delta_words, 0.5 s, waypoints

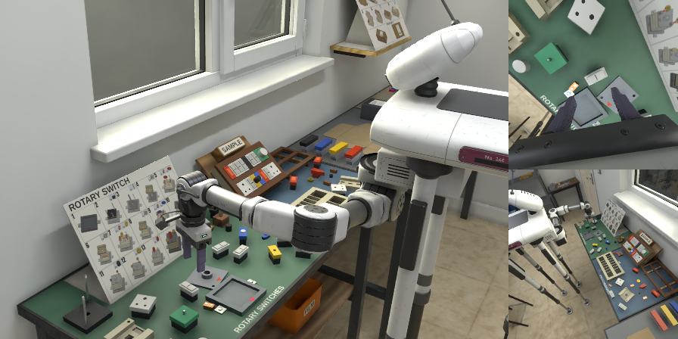R -138 846 1237, 0 100 0, -57 0 82, 63. Base. Camera 971, 1 42 91, 100 -3 0

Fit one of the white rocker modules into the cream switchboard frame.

R left 20 down 43 away 6 ccw 15 B500500500
